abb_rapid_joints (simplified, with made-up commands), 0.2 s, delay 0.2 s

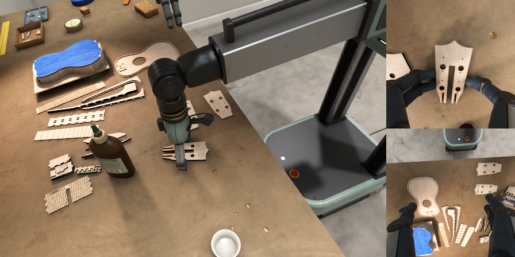R joints 0 106 186 0 -106 -90, 633 -174 226, 0 0 -100, 0 100 0, 126, tips 0 -75 146, 12 74 147, -12 74 147. L joints -4 85 254 0 -85 -106, 721 128 2, 0 0 -100, 33 94 0, 49, tips 0 34 131, 12 -33 132, -12 -32 132. Torso joints 677. Camera 777 514 561, -15 -62 -77, -93 35 -11
T_ROB_R: MoveAbsJ [0.4,105.7,185.5,0.0,-105.8,-90.4], v10, fine, tool0;
T_ROB_R: g_MoveTo 126.1;
T_ROB_R: Set_thumb [0.0,-74.9,145.6];
T_ROB_R: Set_index [11.5,73.6,146.7];
T_ROB_R: Set_middle [-11.5,73.6,146.7];
T_ROB_L: MoveAbsJ [-3.6,84.9,254.3,-0.1,-84.9,-106.0], v10, fine, tool0;
T_ROB_L: g_MoveTo 49.3;
T_ROB_L: Set_thumb [0.0,33.8,131.5];
T_ROB_L: Set_index [11.5,-32.7,132.1];
T_ROB_L: Set_middle [-11.5,-32.5,132.1];
Set_torso [676.5];

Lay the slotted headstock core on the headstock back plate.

T_ROB_L: MoveAbsJ [-3.6,85.2,252.9,0.0,-85.2,-106.0], v30, fine, tool0;
T_ROB_L: g_MoveTo 31.0;
T_ROB_L: Set_thumb [0.0,30.1,129.5];
T_ROB_L: Set_index [11.5,-28.3,130.1];
T_ROB_L: Set_middle [-11.5,-29.4,130.2];
